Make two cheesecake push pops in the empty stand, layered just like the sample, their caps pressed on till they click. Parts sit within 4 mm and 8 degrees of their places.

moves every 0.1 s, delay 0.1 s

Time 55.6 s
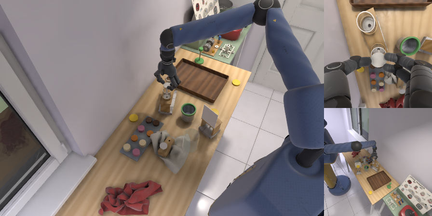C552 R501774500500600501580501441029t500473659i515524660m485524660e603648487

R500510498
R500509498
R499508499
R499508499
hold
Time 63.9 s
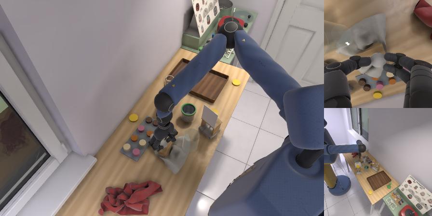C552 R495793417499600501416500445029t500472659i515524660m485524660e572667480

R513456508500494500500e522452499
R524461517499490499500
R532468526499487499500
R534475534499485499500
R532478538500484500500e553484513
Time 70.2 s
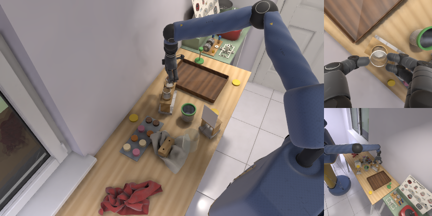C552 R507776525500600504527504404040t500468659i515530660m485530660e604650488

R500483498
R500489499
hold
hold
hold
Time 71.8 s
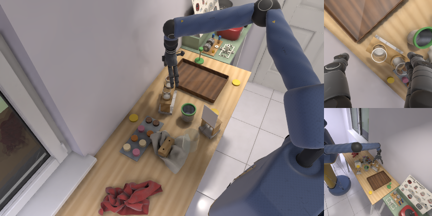C552 R507772525500600504527503404152t500408677i515590678m485591678e605648487

R498496484500490500500i500488500m500488500
R497498477500487500500t500510500i500489500m500489500
R496501473499484499500t500507500i500489500m500489500
R495504472499483499500t500506500i500489500m500488500
R494505473500483500500t500506500i500489500m500489500
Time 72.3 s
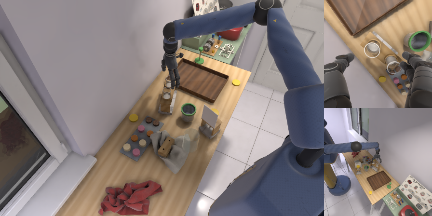C552 R505772515500600503547502412125t500425677i515572678m485571678e604645486

R493506473500483500500t500506500i500489500m500489500
R493506473499483500500t500507500i500489500m500488500
R492507473499483500500t500508500i500489500m500488500
R492507473499483500500t500509500i500489500m500488500
R491508474499483500500t500509500i500488500m500488500
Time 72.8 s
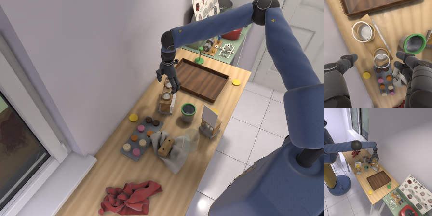C552 R501777502500600502572502431097t500435677i515556678m485554678e600645485

R491509475499483500500t500509500i500488500m500488500e488502495
R491510476500483500500t500509500i500488500m500488500
R490510476500483500500t500509500i500488500m500490500
R490510476499483500500t500510500i500495500m500495500
R490512476499483500500t500511500i500495500m500496500
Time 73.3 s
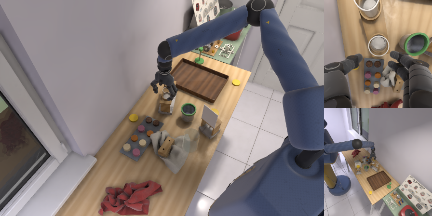C552 R496782489500600502590501457067t500449677i515538678m485537678e593645482

R490512477500483500500t500512500
R490513477500483500500t500501499
R490514477499483500500t500503499i500495499m500496499e485514499
R491515479499483500500i500499500m500499500e489521503
R492517481500483500500t500506499i500497499m500498499e488520502
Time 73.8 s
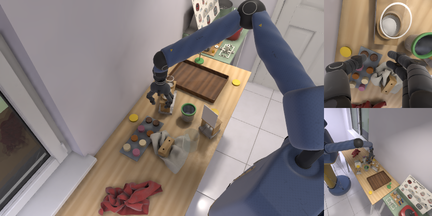C552 R491790478500600500599500487053t500458676i515534678m485533678e586649481

R491519481500483500500t500508499i500497499m500496499e484514498
R491520481500483500500t500500501i500501500m500501500
R493521484500483500500t500501500i500499500m500500501
R495522487500483500500t500500501i500503501m500503501
R496523490500483500500e490521501
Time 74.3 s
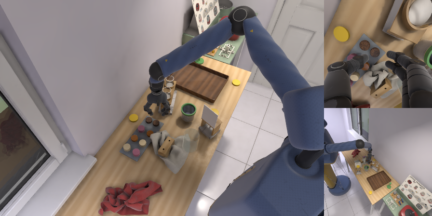C552 R486801470500600500598500518047t500463676i515532678m485533678e577655479

R497520493500486500500e495527505
R499515496500490500500e498522505
R499510498e497514502
R500507498500498500500e498508501
R500504498
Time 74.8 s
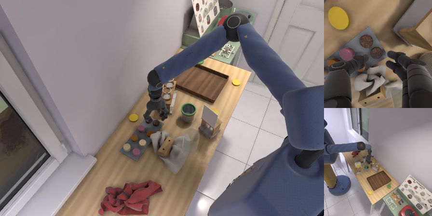C552 R485810468501600500593499536047t500464677i515534678m485534678e575663481

R500502499
hold
hold
hold
R496506498501500501500
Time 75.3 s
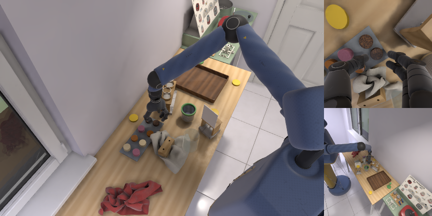C552 R485811468501600500593499537047t500464677i515534678m485534678e575664481

R493514498
R495518498
R498515499
R500510499500500501500
hold
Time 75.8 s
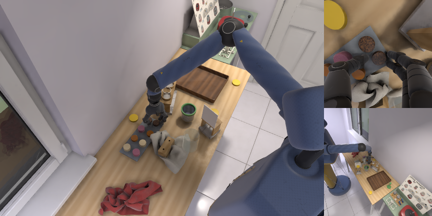C552 R483819468500600500593500537047t500464677i515534678m485534678e572669481

hold
hold
Rt500505500i500495500m500497501
Rt500507500i500493500m500494501
R500499499t500504499i500497499m500497500
Rt500504499i500496499m500495499
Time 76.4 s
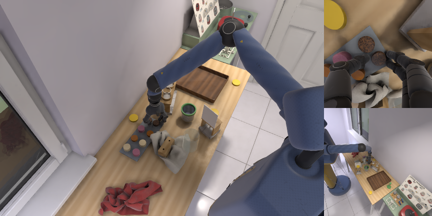C552 R484819468500600500593500537040t500469677i515531678m485532678e572669481

hold
Rt500505499i500495499m500495499
Rt500505499m500495499
Rt500506498i500496499m500494499
Rt500506498i500496499m500493499
R499498498
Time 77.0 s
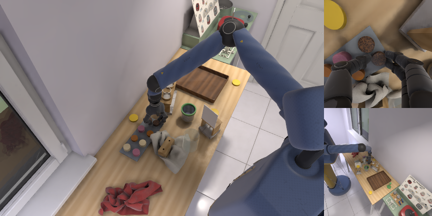C552 R484819468500600500593500537034t500472676i515527677m485529678e573669481

R499493498i500495499
R500485499t500506499
R501473500500502500500
R503464500500503500500
R506456502500505499500e512473499
